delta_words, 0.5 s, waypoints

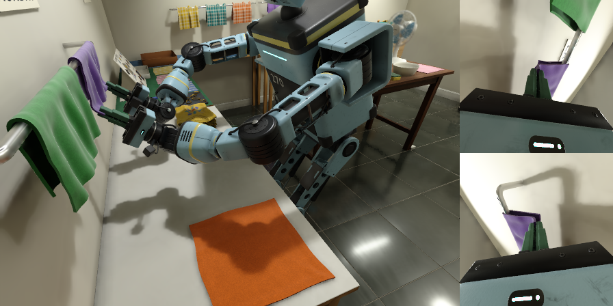R -429 246 800, -72 -64 -25, -61 76 -21, 3. L -350 248 582, -72 -64 -27, 61 -76 20, 3. Base. Camera 1349, -3 56 83, 100 5 0

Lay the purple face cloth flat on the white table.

R right 13 up 3 away 5 cw 1 close 1 L right 14 up 2 away 4 tipaway 0 close 3
